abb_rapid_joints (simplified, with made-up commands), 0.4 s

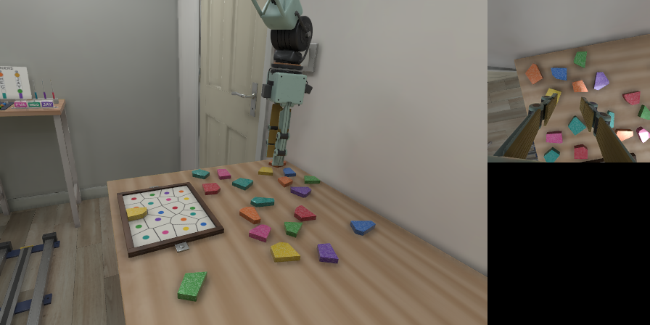R joints -21 58 68 0 55 39, 941 346 87, -2 -1 -100, -32 -95 1, 62. Torso joints 154. Camera 470 -277 356, 47 81 -37, 88 -48 7
MoveAbsJ [-20.8,58.2,67.9,0.2,55.3,39.3], v10, fine, tool0;
g_MoveTo 61.7;
Set_torso [153.7];

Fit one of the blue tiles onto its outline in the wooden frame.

MoveAbsJ [-20.0,65.7,52.8,0.0,61.5,23.4], v200, fine, tool0;
